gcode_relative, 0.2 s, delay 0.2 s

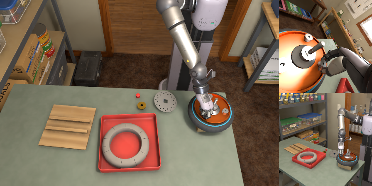R 601 -47 120, 0 0 -100, 90 43 0, 17, tips 11 25 104, 20 54 105, 5 55 105, -8 34 51. Base. Camera 1128 -301 984, -58 -3 -81, -5 100 0

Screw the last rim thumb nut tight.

G91 G1 X-0.3 Y0.2 Z-0.4 A0.1 B0.1 C-6.9 S2.1
M100 (thumb) 1.2 8.1 -4.9
M100 (index) -1.4 -5.0 -2.6
M100 (middle) -0.2 -4.1 -2.5
M100 (ring) 0.0 1.0 -2.5
